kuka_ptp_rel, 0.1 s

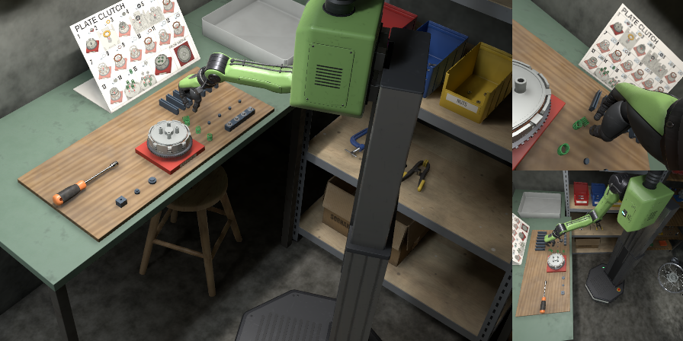R joints 3 20 86 -57 30, 498 -342 927, -1 -4 -100, 90 -44 1, 4, tips 15 33 124, 16 61 125, 6 44 71, -10 40 64. Torso joints 928. Base. Camera -66 1321 2317, 15 -71 -69, -97 -24 4

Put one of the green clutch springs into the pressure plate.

PTP_REL {A1 0.16, A2 -0.17, A3 -0.32, A4 0.56, A5 -2.37}
GRIP(14.5)
SET_middle({middle_x 0.0, middle_y 0.3, middle_z 0.9})
